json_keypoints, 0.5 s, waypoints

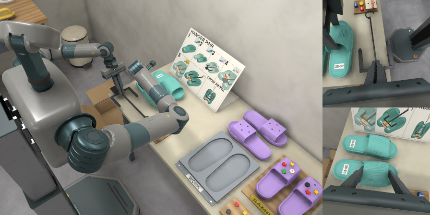R 603 148 58, 44 -1 -90, 0 -100 1, 89. L 451 275 46, 2 -40 -92, -100 -5 0, 5. Base. Camera -15 -706 1187, 39 51 -77, 80 -60 1
{"right": {"points": [550.5, 149.1, 165.8, 603.2, 202.5, 57.5, 603.2, 93.8, 58.5]}, "left": {"points": [449.1, 322.3, 156.1, 438.7, 274.1, 46.0, 463.6, 275.4, 45.9]}, "base": [0.0, 0.0, 0.000]}

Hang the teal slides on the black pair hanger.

{"right": {"points": [550.0, 149.4, 159.6, 602.8, 196.3, 51.4, 602.8, 100.7, 52.2]}, "left": {"points": [449.0, 322.4, 156.3, 441.1, 274.3, 46.1, 461.1, 275.3, 46.1]}, "base": [0.0, 0.1, 0.000]}
